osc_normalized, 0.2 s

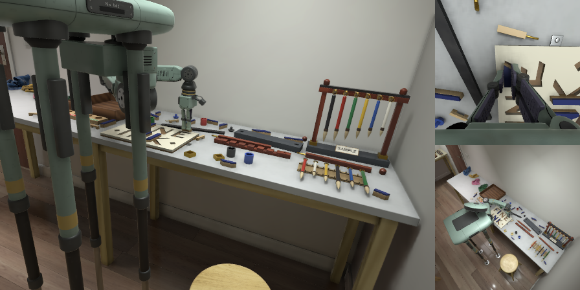R 560 23 853, 0 0 -100, -98 -18 0, 13. Base. Camera -440 -729 1243, 81 47 -36, 52 -85 8

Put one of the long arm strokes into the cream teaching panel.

[-0.009, -0.008, -0.026, 0.000, 0.000, -0.014, 1.00, 0.000, 0.000, 0.000]
